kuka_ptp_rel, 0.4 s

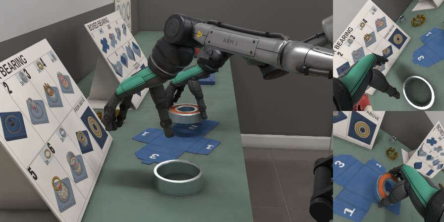R joints 66 8 -66 101 22 -106 73, 491 65 64, -1 -1 -100, 99 -12 -1, 93, tips 14 -8 124, 21 100 126, 4 101 126, -12 99 122, -27 96 107. L joints 34 91 -22 119 78 -60 25, 482 357 128, -1 0 -100, -99 12 1, 96, tips 15 12 123, 21 -106 124, 4 -106 125, -13 -107 122, -28 -104 102. Torso joints 230. Base. Camera 161 1061 426, 34 -88 -32, -93 -36 -1

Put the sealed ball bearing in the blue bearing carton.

R: PTP_REL {A1 3.62, A2 -8.09, A3 -5.55, A4 -11.92, A5 0.90, A6 4.73, A7 4.56}
R: GRIP(77.9)
L: PTP_REL {A1 0.03, A2 -0.06, A3 0.04, A4 0.08, A5 -0.09, A6 -0.12, A7 0.09}
